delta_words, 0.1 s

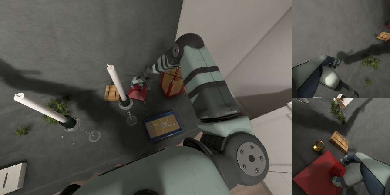R -59 631 455, 1 100 -1, -97 1 25, 31, tips 13 18 104, 20 62 105, 6 62 105, -8 34 50. L -642 166 86, 0 100 0, 15 0 -99, 81, tips 13 10 103, 18 -89 104, 3 -90 105, -11 -90 102. Base. Head -20 59. Camera 686, 0 86 51, 100 0 0

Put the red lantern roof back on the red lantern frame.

R up 13 close 15t501516496i499491498m500493498r500500499 L right 0t500500500 B500500500
